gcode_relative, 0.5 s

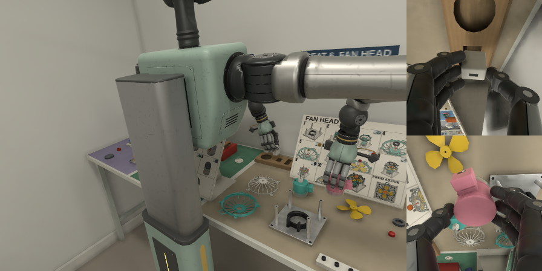R 331 -354 152, -2 12 -99, -100 -5 1, 54, tips 0 -36 145, 23 30 146, 0 36 147, -23 31 146. L 581 4 95, 9 -37 -92, 100 2 9, 33, tips 0 25 146, 23 -21 146, 0 -25 147, -23 -20 146. Base. Camera -481 -543 655, 66 65 -37, 66 -74 -12

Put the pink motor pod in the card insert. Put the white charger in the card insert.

T1 G91 G1 X48.4 Y89.6 Z17.6 A-0.5 B-0.9 C-28.1 S39.5
T1 M100 (thumb) 0.0 -1.7 0.8
T1 M100 (middle) 0.0 1.7 1.1
T2 G91 G1 X-2.4 Y-11.6 Z-17.0 A-2.3 B-1.5 C1.0 S17.2
T2 M100 (thumb) 0.0 -5.3 -2.0
T2 M100 (index) 0.0 1.6 -1.1
T2 M100 (middle) 0.0 3.2 -1.2
T2 M100 (ring) 0.0 3.2 -0.9
